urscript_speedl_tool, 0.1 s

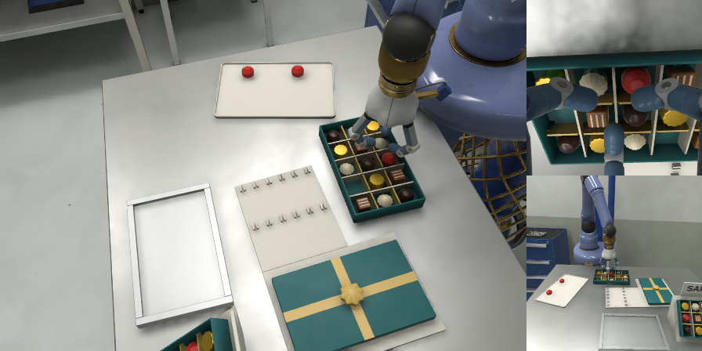R 187 714 572, 0 100 0, -33 0 -94, 30, tips 0 -23 132, 20 12 133, -20 11 132. Camera 1657, -5 82 58, 100 6 0

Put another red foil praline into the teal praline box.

speedl(in_tool([-0.174, -0.120, 0.003, 0.01, 0.04, 0.32]), a=5)
rq_move(201)
set_thumb([0.000, 0.000, 0.000])
set_index([0.000, 0.000, 0.000])
set_middle([0.000, 0.000, 0.000])
